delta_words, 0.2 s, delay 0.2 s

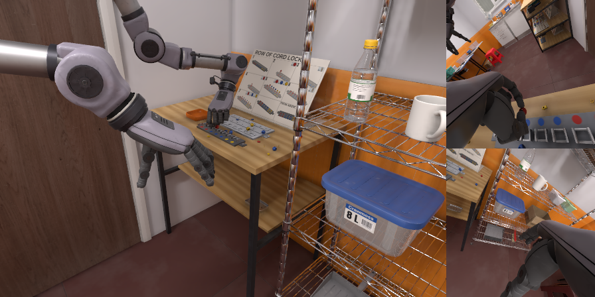R -92 286 447, 0 100 0, 97 0 25, 96, tips 15 -12 123, 26 105 124, 5 106 125, -16 106 122, -40 102 103. L -28 423 1011, 0 100 1, 44 0 90, 0, tips 15 -34 109, 22 -55 110, 5 -44 67, -12 -41 59, -27 -39 54. Base. Camera 1273, 0 45 89, 100 1 0

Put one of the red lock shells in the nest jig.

R right 0 tipaway 0t500500500i500500500 L left 38 down 3 away 84 cw 12t501496499i500504498m500500500r500500500l500500500 B500500500
